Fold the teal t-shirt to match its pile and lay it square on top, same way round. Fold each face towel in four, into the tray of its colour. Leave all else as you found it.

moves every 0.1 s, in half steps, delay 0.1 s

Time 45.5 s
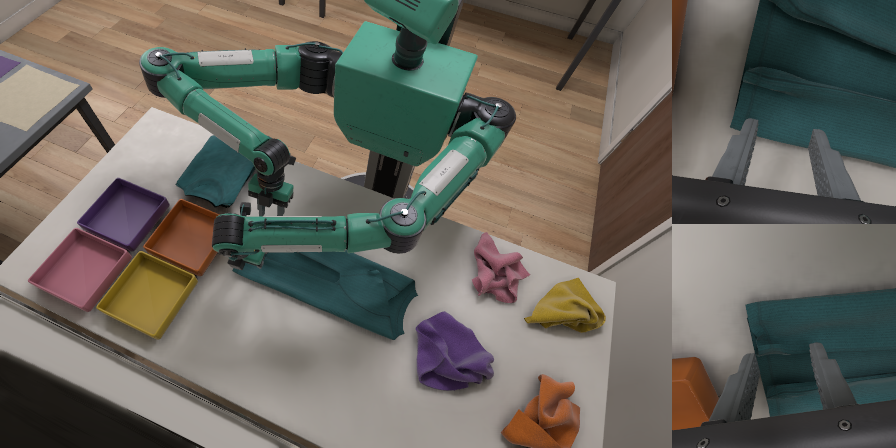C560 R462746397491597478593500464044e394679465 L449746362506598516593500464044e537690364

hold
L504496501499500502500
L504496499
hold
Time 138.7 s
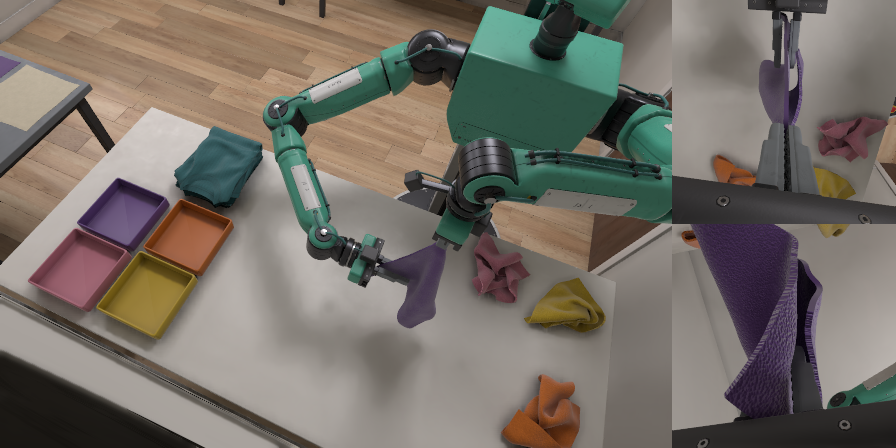C560 R549713339593508463537500593012e472699448 L554663335500600500549500587002e647616334

Re502504499
hold
hold
hold
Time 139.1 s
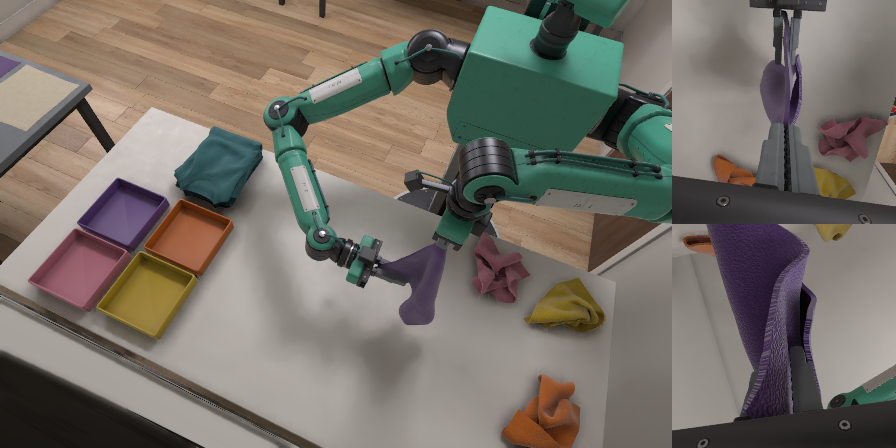C560 R548714339593508463537500593012e473700448 L555663335500600500549500587002e648616334

hold
hold
hold
hold
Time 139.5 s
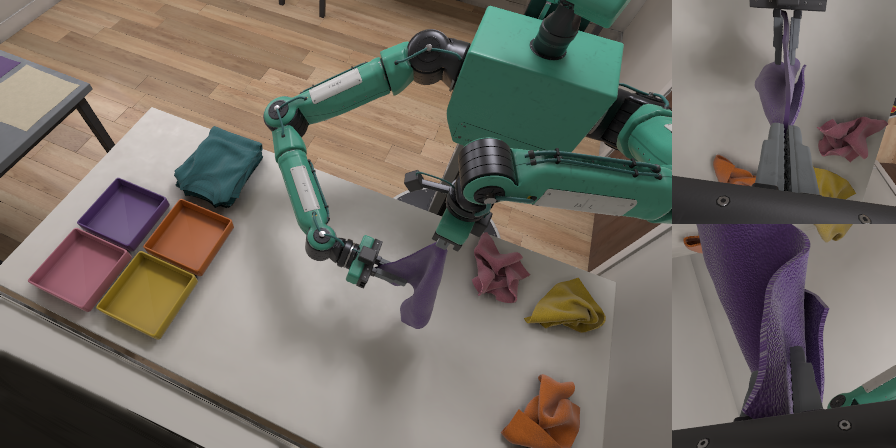C560 R548714339593508463537500593012e473700448 L554663335500600500549500587002e647616334

hold
hold
hold
hold
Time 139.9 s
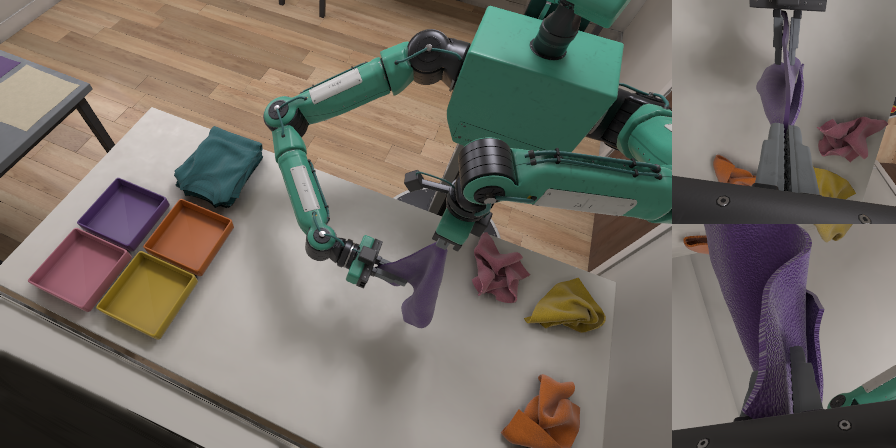C560 R548713339593508463537500593012e473700448 L554663335500600500549500587002e647616334

hold
hold
hold
hold
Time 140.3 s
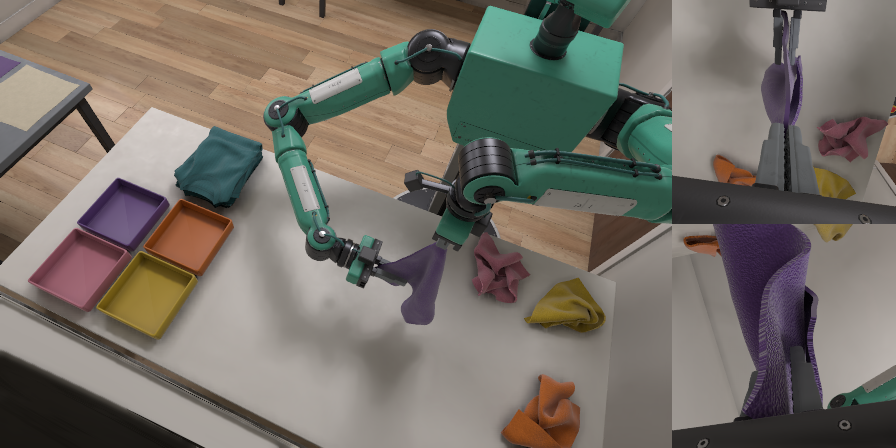C560 R548713339593509463537500593012e473700448 L554663335500600500549500587002e647616334

hold
hold
hold
hold
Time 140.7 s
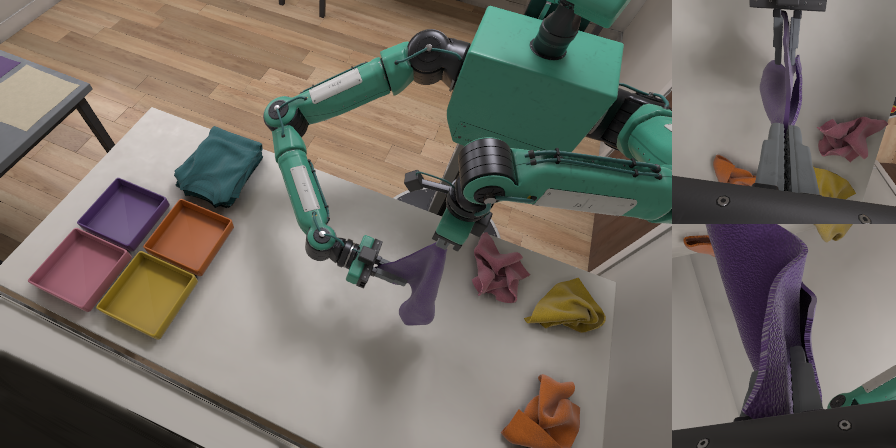C560 R548713339593509463537500593012e473700448 L554663335500600500549500587002e647616334

hold
hold
hold
hold
